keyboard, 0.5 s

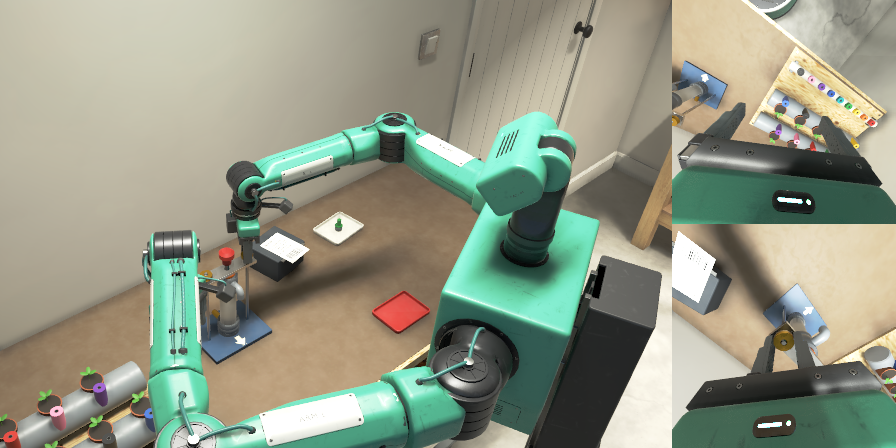R -133 1114 1307, 0 100 1, 22 1 -97, 28. L -213 996 917, 0 100 0, -41 0 -91, 110. Base. Camera 1346, 4 61 79, 100 -7 0

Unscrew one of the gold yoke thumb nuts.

R> z15
